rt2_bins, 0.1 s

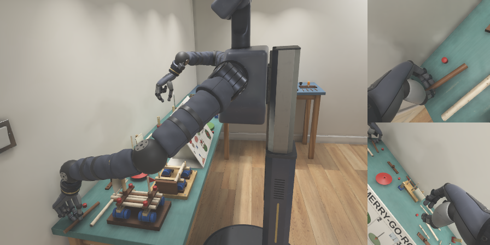R 451 -150 312, 0 0 -100, 90 43 0, 18, tips 14 30 125, 24 63 125, 7 63 125, -10 40 66, -21 39 60. L 585 439 17, -23 3 -97, -97 12 23, 8, tips 15 -35 124, 23 -58 125, 7 -58 125, -10 -41 59, -22 -41 54. Base. Camera -65 1000 620, 33 -88 -33, -94 -32 -7

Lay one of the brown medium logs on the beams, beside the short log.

0 128 128 128 128 128 128 207 128 128 128 128 128 128 128 128 128 128 128 128 128 128 128 130 131 129 128 128 122 255 128 129 128 128 128 128 128 128 128 128 128 128 128 128 128 128 128 128
